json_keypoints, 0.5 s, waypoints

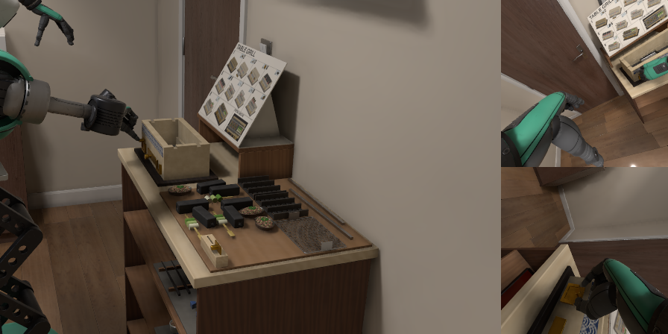R 547 210 902, 65 -10 -75, 17 99 1, 13, tips 15 28 124, 15 67 125, 7 43 72, -10 41 65, -22 39 59. L 364 498 1188, 0 0 -100, -100 0 0, 96, tips 15 12 123, 21 -106 124, 4 -106 125, -13 -107 122, -28 -104 102. Base. Camera -166 -1660 1525, 51 79 -34, 85 -52 5
{"right": {"points": [468.4, 222.4, 991.8, 544.0, 193.8, 901.5, 549.5, 226.0, 901.8], "thumb": [14.9, 27.5, 123.9], "index": [14.9, 66.9, 125.4], "middle": [6.7, 43.5, 72.0], "ring": [-9.9, 41.1, 64.6], "little": [-21.5, 39.4, 58.6]}, "left": {"points": [364.5, 498.3, 1308.3, 306.1, 497.9, 1188.5, 422.1, 497.9, 1188.1], "thumb": [15.1, 12.0, 123.1], "index": [21.1, -105.7, 124.2], "middle": [4.0, -106.2, 125.3], "ring": [-12.5, -106.9, 121.5], "little": [-28.1, -104.4, 102.2]}, "base": [0.0, 0.0, 0.000]}

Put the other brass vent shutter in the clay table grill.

{"right": {"points": [432.5, 31.9, 1003.9, 506.2, 1.9, 912.7, 511.7, 33.5, 912.4], "thumb": [14.9, 27.1, 124.0], "index": [14.7, 65.8, 125.2], "middle": [5.7, 43.5, 73.8], "ring": [-9.9, 40.6, 65.0], "little": [-21.3, 39.5, 58.6]}, "left": {"points": [364.3, 497.7, 1308.6, 305.9, 497.4, 1188.8, 421.9, 497.4, 1188.4]}}
